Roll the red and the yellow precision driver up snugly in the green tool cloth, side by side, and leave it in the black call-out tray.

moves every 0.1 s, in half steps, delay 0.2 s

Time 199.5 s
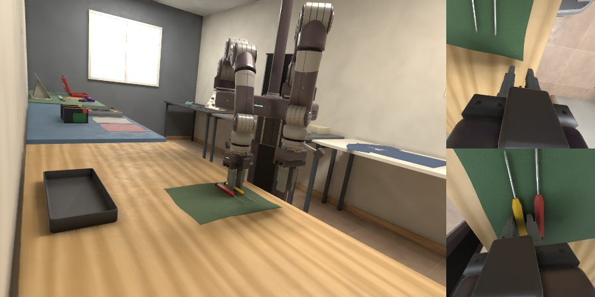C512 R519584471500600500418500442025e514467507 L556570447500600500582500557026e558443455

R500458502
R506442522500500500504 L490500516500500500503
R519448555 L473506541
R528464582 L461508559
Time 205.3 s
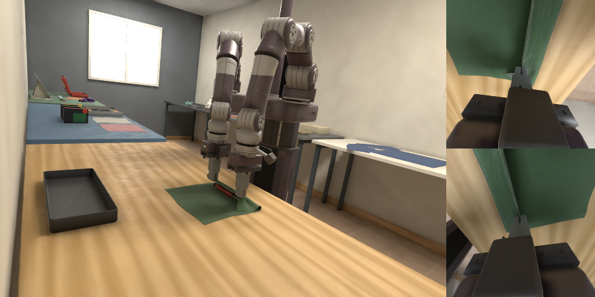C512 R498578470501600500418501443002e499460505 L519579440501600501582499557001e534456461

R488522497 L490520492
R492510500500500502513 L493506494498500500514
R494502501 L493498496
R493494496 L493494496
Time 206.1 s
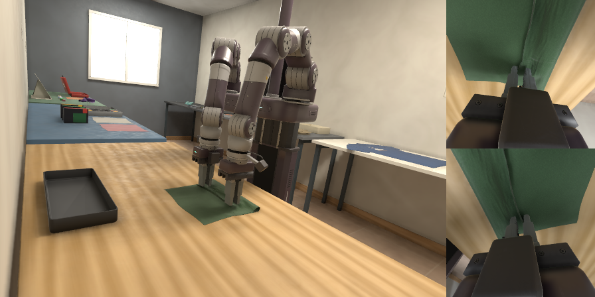C512 R493579467500600500418500442015e496462505 L514579436500600500582500558032e532458461

R451438577 L500462555500470500500
R434456598500500500535 L499482571500458500500
R425472611 L497494579500452500500
R422480614 L498498577502448500500
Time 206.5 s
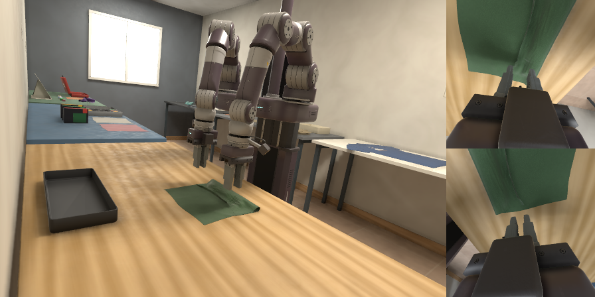C512 R481566484500600499418500443047e488446512 L514571448500600499565500576032e531449467

R422482614 L499500573502448500500
R424482615 L500500567502450500500
R424482617 L500498559500452500500
R422482616503500503500 L500498547500458500500
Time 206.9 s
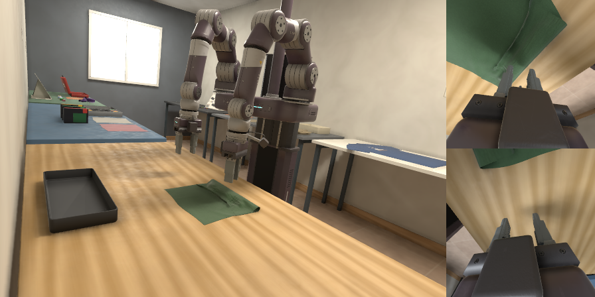C512 R467562504501600499418500443050e475438523 L514571461500600500537500593032e528446474

R422482614 L500498529502474500500
R422482614
R422482614
R425482611
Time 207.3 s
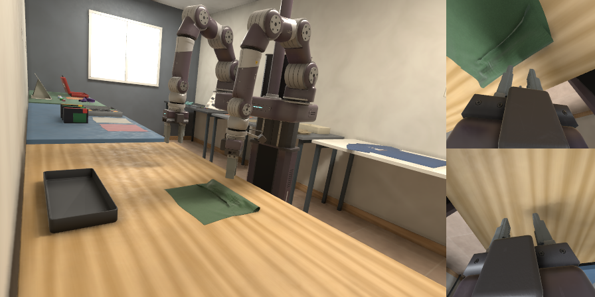C512 R448558530500600500418500443050e460433538 L514571468500600500517500599032e526445478

R436484599e446486572 Le502500500
R448486581
R470492547
R490498518
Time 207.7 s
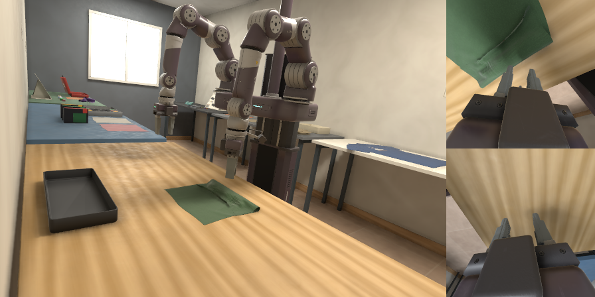C512 R437555547501600499418500443050e449429554 L513571468500600501517499598032e526445478

hold
hold
hold
hold
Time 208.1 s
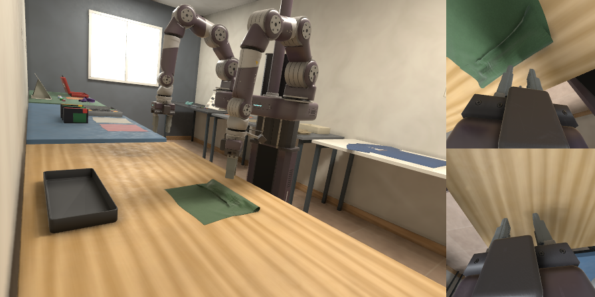C512 R435555549500600500418500442050e448429555 L514571468500600501517499598032e526445478

L502498500
R502500498 L502500498
hold
hold
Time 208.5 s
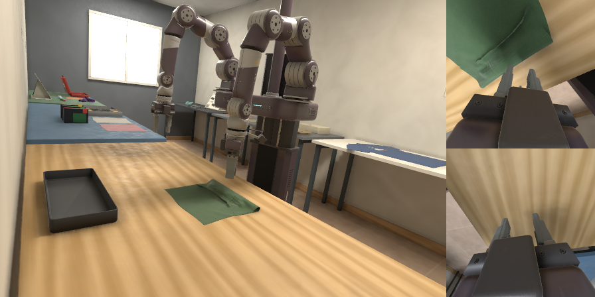C512 R435555549500600500418500443050e448429555 L514571468500600501517499598032e526446477

hold
L502532500
L502562500
L503554503
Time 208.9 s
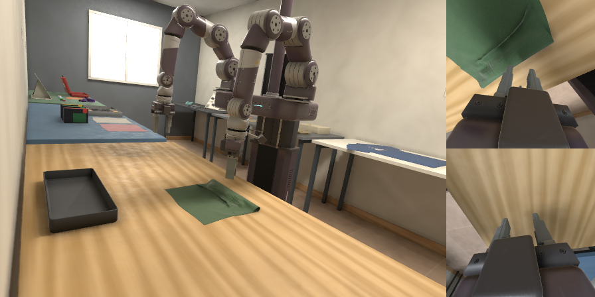C512 R435555549500600500418500443050e448429555 L514575467500600501517499598032e526448477

L498524498
L479504485
L457504470
R502498500 L445504460
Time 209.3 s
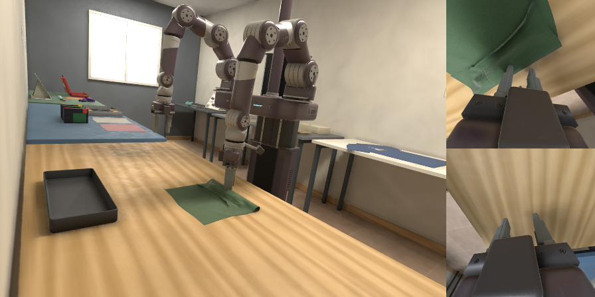C512 R435555549500600500418500443050e448429555 L511580465500600500517500598032e524455475

L443504459500500500500
L443504459
L449500462
L469478475
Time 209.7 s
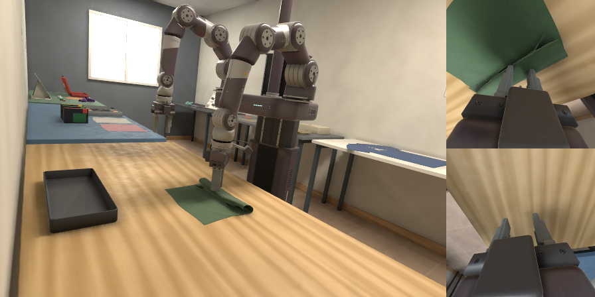C512 R435555549500600500418500443050e448429555 L500580458500600500517500598032e520458474

L495456495
L538454524
L569478550
L555516538
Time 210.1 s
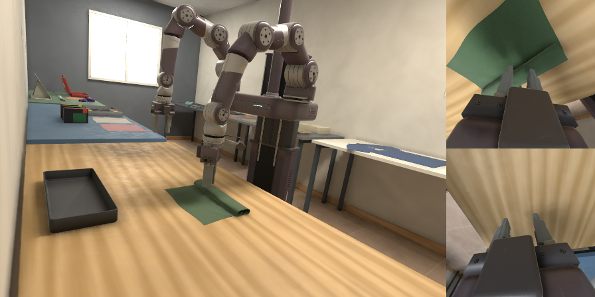C512 R435555548500600500418500443050e448429555 L500573458500600500517500598032e521453475

L521546515
L500544498
L495522495
L479504483
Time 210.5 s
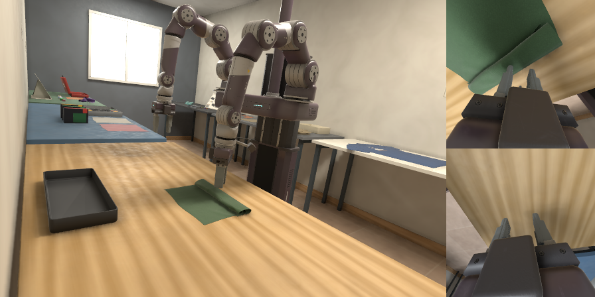C512 R435555548500600500418500443050e448429555 L505580461500600500517500598032e522456474

L459504471
L447506462
L443506459
L443506459
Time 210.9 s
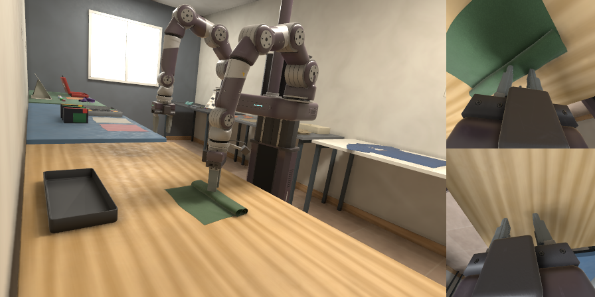C512 R435555549500600500418500443050e448429555 L495580455500600501518499598032e520459473

L447500462
L469478475498500500500
L495454495
L537454526
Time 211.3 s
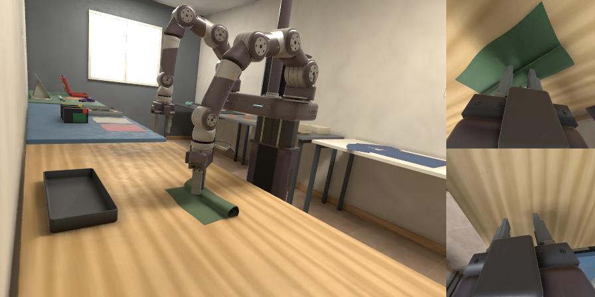C512 R435555548500600500418500443050e448429555 L486577448501600501518499598032e517463472

L569472550
L557488539
hold
L504500501
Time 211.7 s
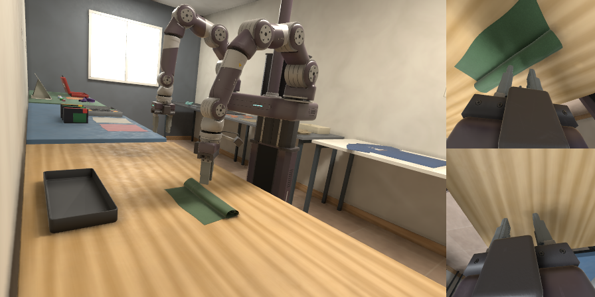C512 R436555549500600500418500443050e448429555 L496572455500600500518500598032e521453475

L500500500
hold
hold
L505526503
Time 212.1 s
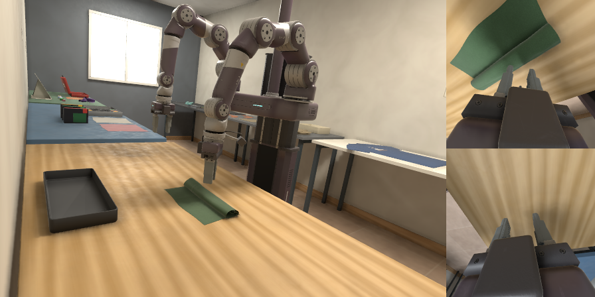C512 R435555548500600500418500443050e448429555 L496573455501600500518500598032e521453475

L507550504
L507544504
L500522500
L477506483
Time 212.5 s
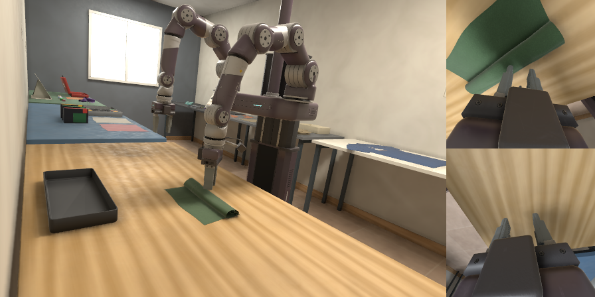C512 R435555548500600500418500443050e448429555 L497580455501600500518500598032e519459473

L454504468
L441504459
L438504456
L438506456
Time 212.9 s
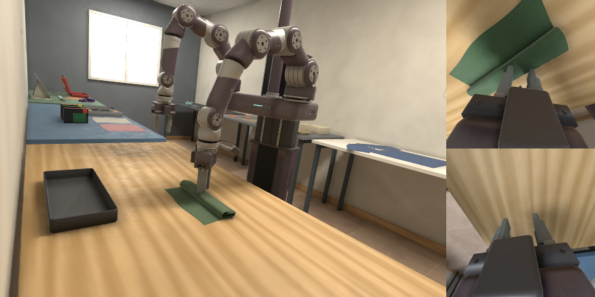C512 R435555549500600500418500443050e448429555 L487580449501600500518500598032e517463472

L443500459
L467478474
L495454495
L541454527
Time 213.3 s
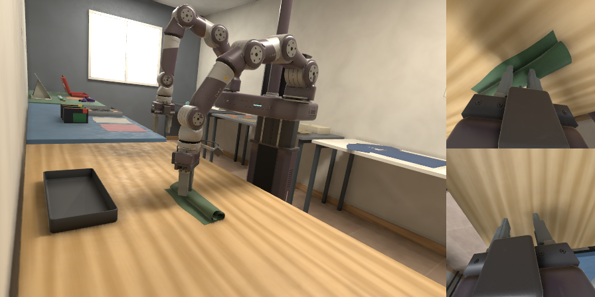C512 R435555548500600500418500443050e448429555 L477577442501600501518499598032e514470471

L575478553
L559516541
L523546515
L502544500
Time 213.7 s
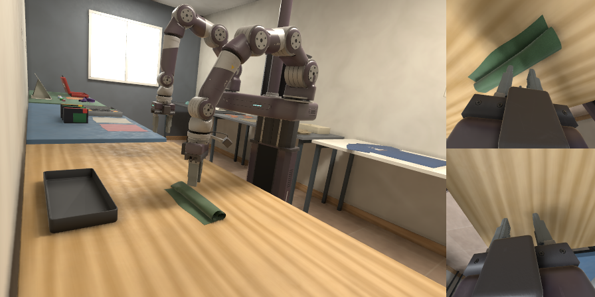C512 R436555549500600500418500443050e448429555 L487576449500600500518500598032e517459473

L495522495
L475504482
L456504468
L443504459
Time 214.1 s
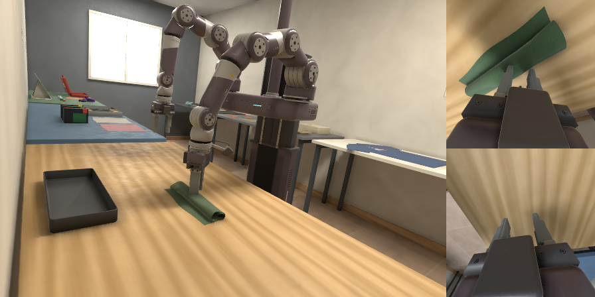C512 R435555549500600500418500443050e448429555 L485580447500600500518500598032e516465472

L440504456
L438506454
L442502457
L467478474
